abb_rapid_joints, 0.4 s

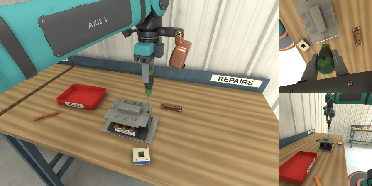R joints 18 -6 89 0 96 77, 565 -167 267, 0 0 -100, 100 -9 0, 31. Base. Camera 146 -290 515, 76 28 -59, 34 -94 -2
MoveAbsJ [18.3,-5.5,89.0,-0.1,96.2,77.1], vmax, fine, tool0;
g_MoveTo 31.1;
Set_base [0.0,0.0,0.0];

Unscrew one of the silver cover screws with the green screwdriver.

MoveAbsJ [18.6,-5.6,89.2,0.2,96.5,20.3], vmax, fine, tool0;
g_MoveTo 22.6;
Set_base [-0.2,0.2,0.0];
